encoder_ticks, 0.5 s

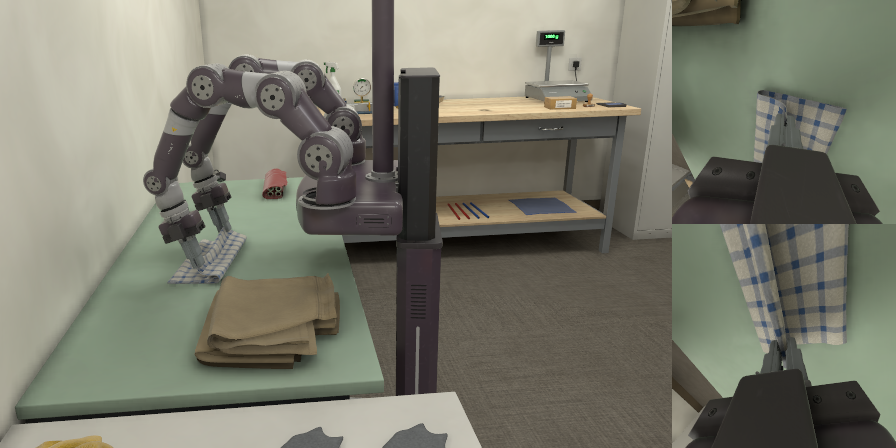R joints -9 36 34 81 4 46 -84, 405 -122 201, -30 1 -95, 95 0 -30, 11. L joints -9 38 33 81 4 46 95, 403 124 197, -32 0 -95, 95 -1 -32, 3. Torso joints 715. Base. Camera -99 1461 759, 11 -94 -32, -99 -10 -2
1946,2457,2440,2969,2097,2569,1088,11,1944,2476,2426,2971,2091,2574,3134,3,715,0,0,2048

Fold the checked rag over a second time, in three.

1948,2518,2422,2916,2096,2597,1087,2,1949,2540,2406,2915,2091,2606,3131,0,715,0,0,2048
